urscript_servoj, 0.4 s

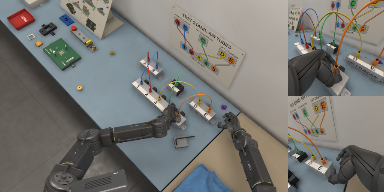R joints 70 41 -91 67 -69 14 -149, 686 -171 85, 15 75 -64, 98 -19 0, 17, tips 14 19 90, 14 59 91, 5 37 62, -8 34 55, -18 33 50. L joints 46 19 -64 85 2 -62 121, 640 16 58, 43 -54 -72, -78 -63 1, 3, tips 15 -28 90, 15 -49 91, 5 -38 53, -8 -36 47, -18 -35 43. Torso joints 716. Base. Camera 34 -106 1235, 46 23 -86, 44 -90 -1
servoj([1.2173, 0.7217, -1.5847, 1.1636, -1.2100, 0.2370, -2.6084]) # right
rq_move(203) # right
set_thumb([0.014, 0.019, 0.090]) # right
set_index([0.014, 0.059, 0.091]) # right
set_middle([0.005, 0.037, 0.062]) # right
set_ring([-0.008, 0.034, 0.055]) # right
set_little([-0.018, 0.033, 0.050]) # right
servoj([0.8100, 0.3284, -1.1157, 1.4828, 0.0368, -1.0747, 2.1099]) # left
rq_move(247) # left
set_thumb([0.015, -0.028, 0.090]) # left
set_index([0.015, -0.049, 0.091]) # left
set_middle([0.005, -0.038, 0.053]) # left
set_ring([-0.008, -0.036, 0.047]) # left
set_little([-0.018, -0.035, 0.043]) # left
set_torso([0.716])
set_base([0.000, 0.000, 0.0000])

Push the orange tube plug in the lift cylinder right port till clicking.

servoj([1.2166, 0.7209, -1.5831, 1.1619, -1.2091, 0.2381, -2.6102]) # right
rq_move(202) # right
set_thumb([0.015, 0.018, 0.090]) # right
servoj([0.8000, 0.3244, -1.1181, 1.4670, 0.0257, -1.0581, 2.1161]) # left
rq_move(255) # left
set_thumb([0.017, -0.049, 0.077]) # left
set_index([0.019, -0.030, 0.078]) # left
set_middle([0.005, -0.038, 0.054]) # left
set_ring([-0.009, -0.036, 0.047]) # left
set_little([-0.018, -0.034, 0.043]) # left
